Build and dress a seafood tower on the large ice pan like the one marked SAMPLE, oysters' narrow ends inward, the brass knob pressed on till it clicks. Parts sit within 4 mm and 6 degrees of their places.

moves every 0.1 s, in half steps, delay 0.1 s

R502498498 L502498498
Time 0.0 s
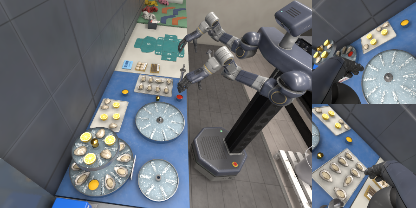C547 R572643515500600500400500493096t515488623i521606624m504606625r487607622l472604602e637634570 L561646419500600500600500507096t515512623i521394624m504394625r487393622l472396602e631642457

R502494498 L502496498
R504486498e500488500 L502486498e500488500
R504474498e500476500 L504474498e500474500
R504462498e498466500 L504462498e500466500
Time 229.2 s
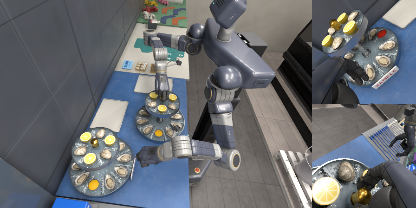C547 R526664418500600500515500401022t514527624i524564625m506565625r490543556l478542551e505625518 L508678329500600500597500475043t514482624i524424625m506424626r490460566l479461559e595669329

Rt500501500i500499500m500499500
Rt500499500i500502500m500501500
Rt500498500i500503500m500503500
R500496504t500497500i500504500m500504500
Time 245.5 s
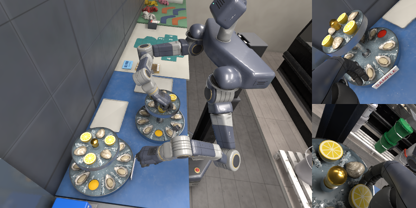C547 R524669401500600500599500484041t516517624i524573625m506573625r490540559l479540553e498629476 L508678328500600500597500475043t515482624i524424625m506424626r490460566l479461559e595669329

Rt500497500i500503500m500503500
R502500502t500496500i500504500m500504500
Rt500496500i500506500m500506500r500500502l500500502
Rt500498500l500500503
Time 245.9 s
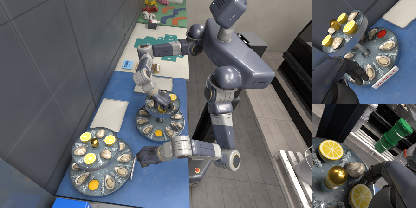C547 R524670401500600500599500484048t515514624i524577625m506577625r490540560l478540554e498629476 L508678329500600500597500475043t514482624i524424625m506424626r490460566l479461559e595669329

Rr500500502
R502498502r500500502l500500502e500494500
R502492502r500500502e498488502
R502482504r500500502l500500501
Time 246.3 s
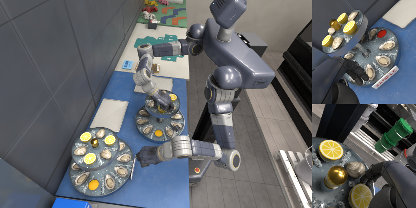C547 R525670401500600500599500484055t515512624i524581625m506582625r490540563l478540557e498629476 L508677329500600500597500474043t514482624i524424625m506424626r490460566l479461559e595669329

R502470506500502500500r500500502
R499456510500504500500r500500502l501500501
R495452524500512500500l501499502
R491454543500524500500l500499501
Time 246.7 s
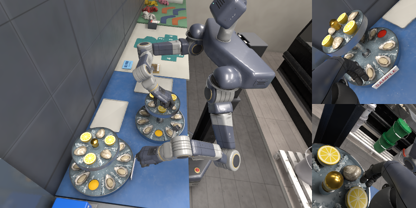C547 R524663402500600500598500483055t515512624i524581625m506582625r490540565l478540558e498626477 L508678328500600500597500475043t515482624i524424625m506424626r490460566l479461559e595669329

R484460565498538500500e499490588
R479470583500548500500e509496618
R478482594500554498500l501500500e522500627
R476492596500556498500e536506632
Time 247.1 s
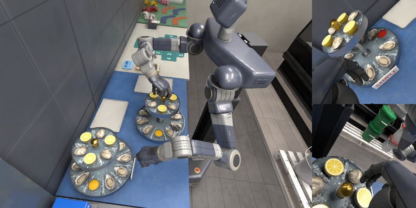C547 R520654415499600500590501457055t515512624i524581625m506582625r490540566l478539559e498624496 L508677329500600500597500474043t514482624i524424625m506424626r490460566l479461559e595669330

R474500596500558500500e552512627
R474510596500558500500e570520626
R476518596500556500500e583526617
R476522598500556500500e595522604
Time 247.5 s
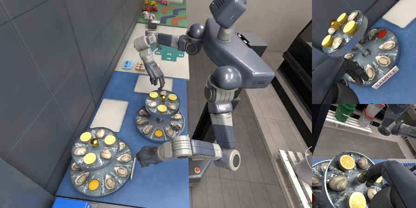C547 R515654433500600500567500426055t515512624i524581625m506582625r490540566l479539559e510627526 L508677329500600500597500474043t514482624i524424625m506424626r490460566l479461559e595669329

R474522598502558500500
R472522596502558500500
R474524596500556500500e612524561
R474524596500556500500e613516551
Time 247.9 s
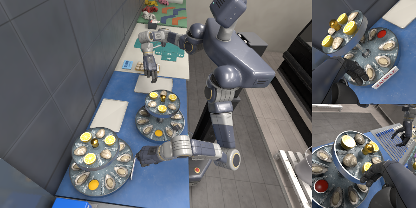C547 R508660457500600500522500403055t515512624i524581625m506582625r490540566l479539559e533633547 L508677329500600500597500475043t514482624i524424625m506424626r490460566l479461559e595669329

R474522596502558500500
R476522596502556500500
R474522596500556500500
R474522596500558500500e591512506
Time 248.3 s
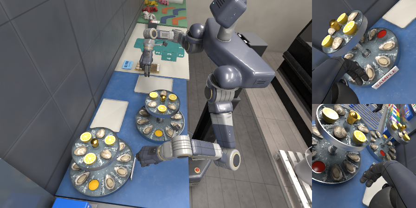C547 R502665479500600500479500402055t515512624i524581625m506582625r490540566l479539559e558637556 L508677329500600500597500475043t515482624i524424625m506424626r490460566l479461559e595669329

R474524594502558500500e580506503
R476524594502556500500e566508496
R476524594502556500500e558512492
R474524592502554502500e548510491
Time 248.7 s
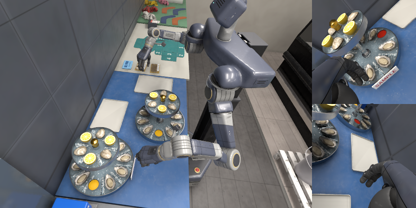C547 R496671500501600499438500421055t515512624i524581625m506582625r490540566l479539559e576640556 L508677329500600500597500475043t515482624i524424625m506424626r490460566l479461559e595669329

R477524582502548502500e536508492
R482520567500542500500e524506495
R489512547500530500500
R494506528502516502500
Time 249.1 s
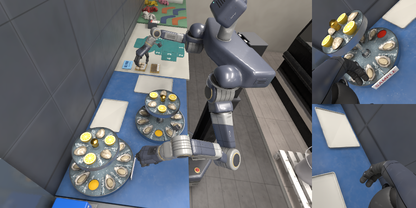C547 R491676518500600499413500450055t515512624i524581625m506582625r490540566l479539559e584642554 L508677329500600500597500475043t514482624i524424625m506424626r490460566l479461559e595669329

R499502512502508500500
R502500502500502500500
hold
hold
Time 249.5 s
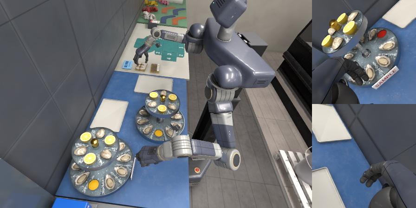C547 R490677522500600500410500457055t515512624i524581625m506582625r490540566l479539559e585643554 L508677329500600500597500475043t515482624i524424625m506424626r490460566l479461559e595669329

hold
hold
hold
R502498498
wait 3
